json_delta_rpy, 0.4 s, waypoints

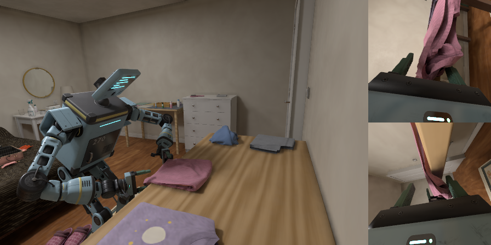R 514 -110 790, 65 76 0, 0 0 -100, 79. L 521 106 789, 69 -72 0, 0 1 -100, 79. Base. Camera 1128 -913 1333, -42 87 -24, 90 43 -4

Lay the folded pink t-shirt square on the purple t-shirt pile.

{"right": {"position": {"x": -1.6, "y": 0.0, "z": 3.8}, "grip": 0.59}, "left": {"position": {"x": -2.1, "y": -0.2, "z": 4.5}, "grip": 0.59}, "base": {"forward": 0.2, "left": 0.0, "turn_left": 0.0}}
